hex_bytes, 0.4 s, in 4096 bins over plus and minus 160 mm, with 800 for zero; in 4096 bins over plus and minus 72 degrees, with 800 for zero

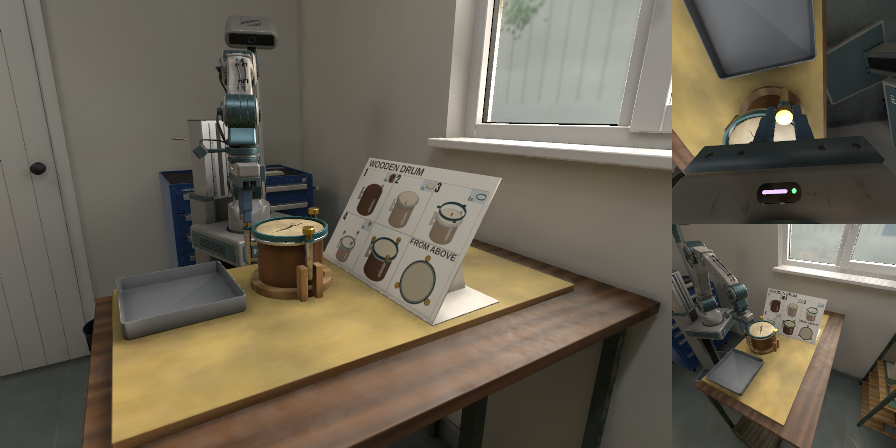R -202 215 839, -1 100 -1, -41 0 91, 24. Base. Camera 1252, 0 27 96, 100 0 0

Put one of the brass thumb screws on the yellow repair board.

8028047E6801800331E10800800801
